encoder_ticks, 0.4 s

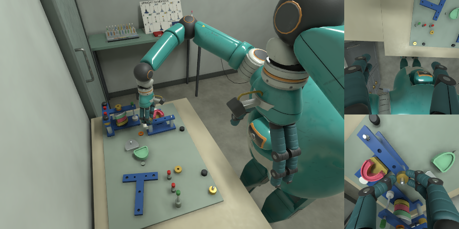R joints 113 83 -103 104 104 -72 -15, 479 -328 105, 0 0 -100, 58 81 0, 19, tips 0 -19 145, 12 16 147, -12 18 147. L joints 128 66 -54 106 -51 115 -7, 343 146 406, 0 0 -100, 0 -100 0, 126, tips 0 75 145, 12 -74 147, -12 -74 147. Torso joints 444. Base. Camera 565 336 707, -21 -72 -66, -95 30 -2
3339,2998,878,3232,3229,1229,1880,19,0,-19,145,12,16,147,-12,18,147,3503,2796,1429,3257,1466,3359,1972,126,0,75,145,12,-74,147,-12,-74,147,444,0,0,2048

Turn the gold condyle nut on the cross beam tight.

3364,2996,849,3238,3233,1239,2501,4,0,-10,142,12,9,144,-12,10,144,3506,2796,1430,3257,1467,3361,1973,126,0,75,145,12,-74,147,-12,-74,147,443,0,0,2048
